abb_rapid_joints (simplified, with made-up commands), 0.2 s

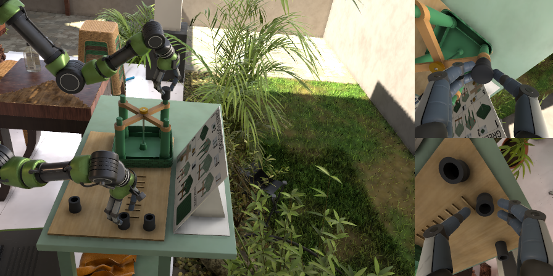R joints 20 2 107 37 -91 118, 494 -299 64, 0 0 -100, -66 -75 0, 48, tips 0 -33 145, 12 32 147, -12 32 147. L joints -8 32 97 -22 -95 -153, 659 182 244, -2 -1 -100, 88 47 -2, 28, tips 0 22 144, 12 -23 146, -12 -24 146. Torso joints 642. Base. Camera 512 -1179 950, 20 81 -56, 98 -17 10
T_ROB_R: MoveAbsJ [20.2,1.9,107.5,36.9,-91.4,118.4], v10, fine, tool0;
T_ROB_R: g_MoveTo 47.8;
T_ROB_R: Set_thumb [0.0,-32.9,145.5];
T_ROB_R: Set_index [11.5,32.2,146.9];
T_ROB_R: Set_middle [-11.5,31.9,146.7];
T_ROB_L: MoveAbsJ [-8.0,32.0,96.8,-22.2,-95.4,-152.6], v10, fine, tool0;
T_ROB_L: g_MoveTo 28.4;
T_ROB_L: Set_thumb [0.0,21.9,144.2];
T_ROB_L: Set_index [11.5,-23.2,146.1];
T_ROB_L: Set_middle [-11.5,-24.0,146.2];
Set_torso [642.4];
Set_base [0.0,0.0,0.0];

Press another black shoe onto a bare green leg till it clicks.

T_ROB_R: MoveAbsJ [20.1,1.4,105.5,36.9,-89.3,116.9], v60, fine, tool0;
T_ROB_R: g_MoveTo 38.3;
T_ROB_R: Set_thumb [0.0,-27.9,145.5];
T_ROB_R: Set_index [11.5,27.2,146.9];
T_ROB_R: Set_middle [-11.5,26.9,146.8];
T_ROB_L: MoveAbsJ [-7.9,30.6,95.5,-21.8,-93.3,-151.7], v80, fine, tool0;
T_ROB_L: g_MoveTo 13.7;
T_ROB_L: Set_thumb [0.0,-5.2,132.2];
T_ROB_L: Set_index [11.5,1.7,136.2];
T_ROB_L: Set_middle [-11.5,1.9,136.2];
Set_base [-0.1,0.1,0.0];
